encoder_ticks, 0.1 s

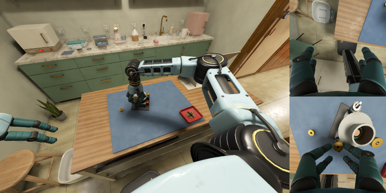R joints 97 42 -104 94 -86 81 -32, 505 -184 117, 0 0 -100, -12 -99 0, 27, tips 19 -21 131, 19 22 131, -19 22 131, -19 -22 131. L joints 131 62 -103 125 -61 98 -28, 352 213 296, 0 0 -100, 0 -100 0, 112, tips 19 66 131, 19 -66 131, -19 -66 131, -19 66 131. Torso joints 736. Base. Head -28 47. Camera 124 -38 577, 60 -33 -73, -47 -88 0
3154,2529,868,3121,1075,2964,1681,27,19,-21,131,19,22,131,-19,22,131,-19,-22,131,3540,2758,871,3469,1349,3168,1734,112,19,66,131,19,-66,131,-19,-66,131,-19,66,131,736,0,0,2048,1726,2577

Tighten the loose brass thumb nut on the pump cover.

3155,2529,868,3121,1075,2965,1690,19,19,-18,131,19,17,131,-19,18,131,-19,-17,131,3540,2758,870,3469,1349,3168,1734,112,19,66,131,19,-66,131,-19,-66,131,-19,66,131,736,0,0,2048,1728,2578
